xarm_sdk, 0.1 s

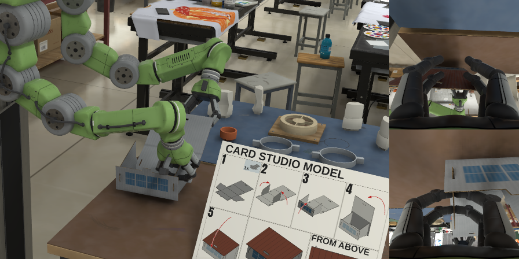R 518 -161 84, 6 50 -86, -99 12 0, 0, tips 18 -7 130, 18 6 130, -18 6 130, -18 -7 130. L 514 122 119, -8 -60 -80, 99 -13 0, 40, tips 18 28 147, 18 -28 147, -18 -28 147, -18 28 147. Base. Camera 817 -1746 897, -15 91 -39, 98 19 7
right.set_servo_cartesian([518.3, -161.4, 84.0, 179.7, 30.5, -97.3])
right.set_gripper_position(0)
right.move_thumb(18.1, -7.0, 130.1)
right.move_index(18.4, 5.7, 130.4)
right.move_middle(-18.4, 5.8, 130.4)
right.move_ring(-18.4, -7.5, 130.4)
left.set_servo_cartesian([513.7, 122.1, 119.4, 180.0, 37.1, 82.7])
left.set_gripper_position(267)
left.move_thumb(18.4, 27.6, 146.8)
left.move_index(18.4, -28.0, 146.7)
left.move_middle(-18.4, -28.2, 146.8)
left.move_ring(-18.4, 28.1, 146.8)
base.move(0.0, 0.0, 0.0)

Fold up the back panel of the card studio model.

right.set_servo_cartesian([518.1, -160.2, 67.4, 180.0, 28.7, -97.2])
right.move_thumb(18.3, 10.8, 115.1)
right.move_index(18.4, -23.2, 104.3)
right.move_middle(-18.4, -23.0, 104.7)
right.move_ring(-18.4, 21.7, 104.6)
left.set_servo_cartesian([508.9, 83.6, 135.7, 180.0, 36.2, 82.7])
left.set_gripper_position(268)
left.move_thumb(18.4, 27.4, 146.8)
left.move_index(18.4, -27.3, 146.7)
left.move_middle(-18.4, -27.4, 146.7)
left.move_ring(-18.4, 27.4, 146.7)
base.move(-0.1, 0.1, 0.0)
